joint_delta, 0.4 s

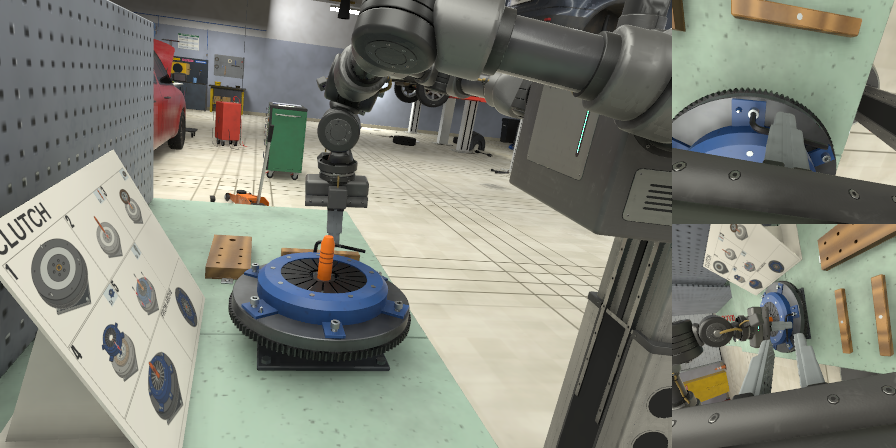R joints 104 71 -96 114 -42 29 -33, 504 -275 319, 23 78 -58, 16 -62 -77, 24. L joints 100 -3 -111 88 -63 14 -83, 487 -30 128, -6 -9 -99, -99 -8 7, 0. Torso joints 796. Base. Camera 499 788 406, -2 -96 -29, -99 -2 12

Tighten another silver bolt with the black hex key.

R500500500500500500499500 L527444419383448552398500 B500500500
